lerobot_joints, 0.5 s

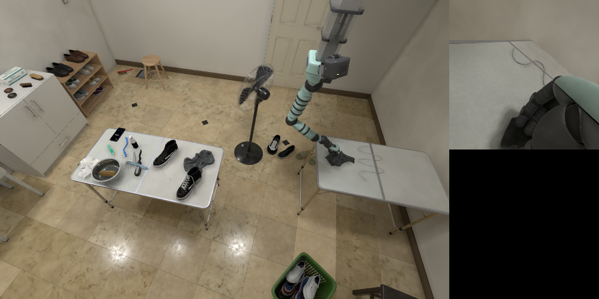R joints -77 -14 89 -19 -26 -7, -8 395 19, -3 22 -97, -16 96 23, 22, tips 15 28 124, 22 66 125, 5 64 125, -11 40 66, -27 38 60. Torso joints 345. Base. Camera 1332 -313 1563, -58 -13 -80, -24 97 1
{"j1.pos": -76.6, "j2.pos": -14.0, "j3.pos": 88.5, "j4.pos": -19.2, "j5.pos": -25.5, "j6.pos": -6.7, "grip.pos": 23, "thumb_x.pos": 15.3, "thumb_y.pos": 28.1, "thumb_z.pos": 124.1, "index_x.pos": 22.2, "index_y.pos": 66.2, "index_z.pos": 125.2, "middle_x.pos": 5.0, "middle_y.pos": 64.1, "middle_z.pos": 125.3, "ring_x.pos": -11.3, "ring_y.pos": 40.2, "ring_z.pos": 66.4, "little_x.pos": -27.1, "little_y.pos": 37.9, "little_z.pos": 59.5, "t1.pos": 345.4, "forward.pos": 0.0, "left.pos": 0.0, "turn_left.pos": 0.0}

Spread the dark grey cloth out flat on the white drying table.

{"j1.pos": -76.6, "j2.pos": -13.9, "j3.pos": 88.0, "j4.pos": -19.0, "j5.pos": -24.9, "j6.pos": -6.9, "grip.pos": 9, "thumb_x.pos": 15.3, "thumb_y.pos": 33.7, "thumb_z.pos": 124.0, "index_x.pos": 21.8, "index_y.pos": 57.6, "index_z.pos": 125.2, "middle_x.pos": 5.0, "middle_y.pos": 54.5, "middle_z.pos": 125.4, "ring_x.pos": -11.3, "ring_y.pos": 40.3, "ring_z.pos": 66.4, "little_x.pos": -26.9, "little_y.pos": 38.1, "little_z.pos": 59.6, "t1.pos": 345.2, "forward.pos": 0.0, "left.pos": -0.2, "turn_left.pos": 0.0}
